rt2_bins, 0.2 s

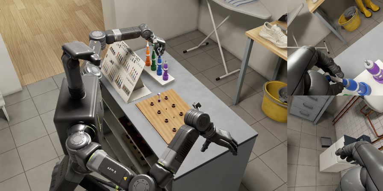R 560 -234 390, 0 0 -100, 100 0 0, 96, tips 15 -12 123, 21 106 124, 4 106 125, -13 107 122, -28 104 102. L 404 708 205, -1 1 -100, -90 -43 1, 4, tips 15 -35 124, 25 -54 126, 7 -54 125, -10 -43 56, -22 -42 51. Base. Camera 255 -985 1398, 1 73 -68, 100 -4 -3

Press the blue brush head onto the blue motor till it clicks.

0 128 128 128 128 128 128 0 128 128 128 128 128 128 128 128 128 128 128 128 128 128 128 128 127 125 128 128 128 255 128 128 128 128 128 128 128 128 128 128 128 128 128 128 128 128 128 128
